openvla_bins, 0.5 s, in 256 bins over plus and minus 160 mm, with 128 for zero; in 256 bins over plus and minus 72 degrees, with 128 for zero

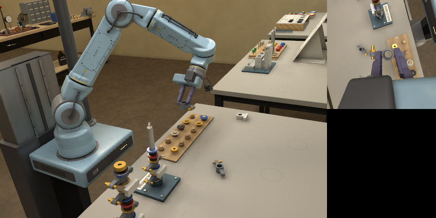R 86 -33 1077, -32 93 -16, -81 -19 56, 26. Base. Camera 666, -9 -90 -43

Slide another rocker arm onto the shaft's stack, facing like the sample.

102 126 86 131 160 143 60 128 128 128
